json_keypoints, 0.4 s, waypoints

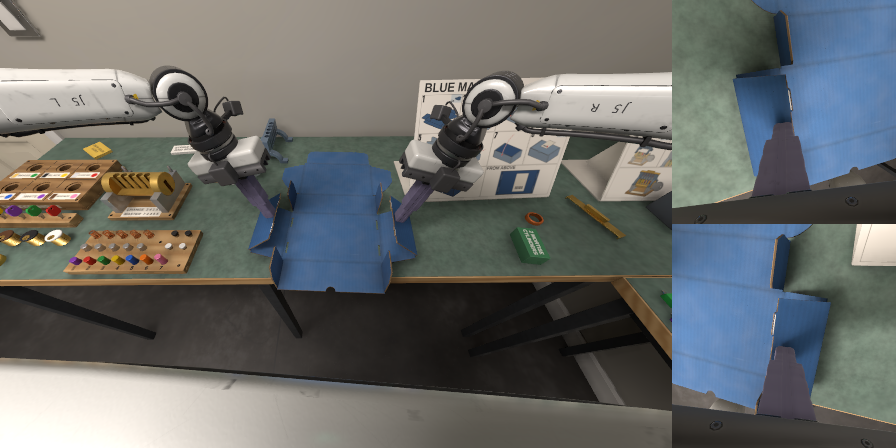R 476 -121 941, -1 25 -97, 3 -97 -25, 0. L 467 182 942, 1 -26 -97, 3 -97 26, 0. Base. Head 4 53. Camera 144 5 1331, 60 4 -80, 7 -100 0
{"right": {"points": [476.6, -150.9, 1056.9, 475.5, -110.9, 943.4, 476.1, -130.2, 938.3]}, "left": {"points": [466.1, 212.7, 1057.8, 467.0, 172.3, 944.3, 466.4, 191.7, 939.2]}, "base": [0.0, 0.0, 0.000], "head": [0.068, 0.921]}

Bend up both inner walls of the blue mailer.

{"right": {"points": [474.6, -93.2, 1057.7, 473.6, -52.6, 944.4, 474.2, -72.2, 939.1]}, "left": {"points": [467.6, 155.9, 1058.0, 468.6, 115.0, 944.8, 468.0, 134.3, 939.6]}, "base": [0.1, 0.0, 0.000], "head": [0.068, 0.918]}
